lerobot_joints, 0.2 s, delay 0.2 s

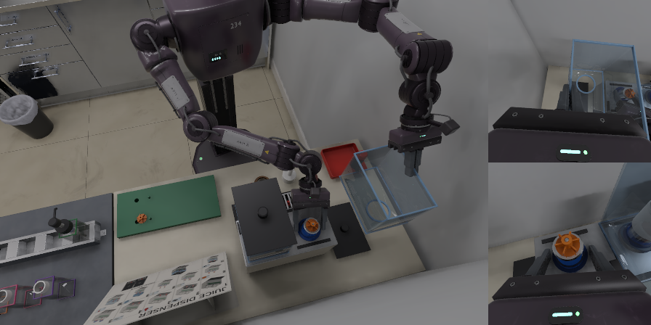R joints 57 -7 -62 50 4 -74 -108, 724 38 211, 70 -26 -67, -35 -94 0, 75. L joints 102 44 -86 68 -68 -7 -77, 731 294 417, 61 -9 -79, -15 -99 -1, 3. Torso joints 800. Base. Camera 856 -222 1068, -44 16 -88, 39 92 -2
{"right_j1.pos": 56.7, "right_j2.pos": -7.1, "right_j3.pos": -62.5, "right_j4.pos": 50.3, "right_j5.pos": 4.5, "right_j6.pos": -74.4, "right_j7.pos": -108.2, "right_grip.pos": 68, "left_j1.pos": 102.3, "left_j2.pos": 44.1, "left_j3.pos": -86.0, "left_j4.pos": 67.5, "left_j5.pos": -67.8, "left_j6.pos": -6.8, "left_j7.pos": -76.6, "left_grip.pos": 3, "t1.pos": 800.0, "forward.pos": 0.0, "left.pos": 0.0, "turn_left.pos": 0.0}

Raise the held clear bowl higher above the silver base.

{"right_j1.pos": 55.0, "right_j2.pos": -3.2, "right_j3.pos": -63.6, "right_j4.pos": 64.3, "right_j5.pos": 4.3, "right_j6.pos": -83.5, "right_j7.pos": -107.9, "right_grip.pos": 68, "left_j1.pos": 102.3, "left_j2.pos": 44.3, "left_j3.pos": -85.7, "left_j4.pos": 67.7, "left_j5.pos": -67.8, "left_j6.pos": -6.5, "left_j7.pos": -76.4, "left_grip.pos": 0, "t1.pos": 800.1, "forward.pos": 0.0, "left.pos": 0.0, "turn_left.pos": 0.0}
